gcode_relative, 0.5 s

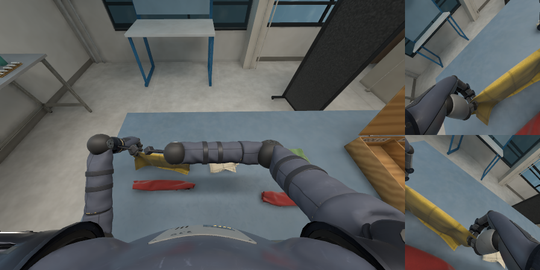R 404 94 128, -13 2 -99, 99 -10 -13, 0, tips 16 44 122, 22 58 125, 4 58 125, -13 53 122, -28 55 109. L 438 319 117, -14 2 -99, -98 15 14, 0, tips 16 -44 122, 20 -58 125, 4 -57 124, -12 -54 122, -28 -55 109. Base. Head 0 54. Camera 123 0 715, 58 0 -81, 0 -100 0

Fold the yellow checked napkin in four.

T1 G91 G1 X38.5 Y-6.1 Z-34.2 A1.4 B9.0 C0.1 S0.0
T2 G91 G1 X36.5 Y-6.0 Z-33.3 A1.4 B9.1 C0.0 S0.0
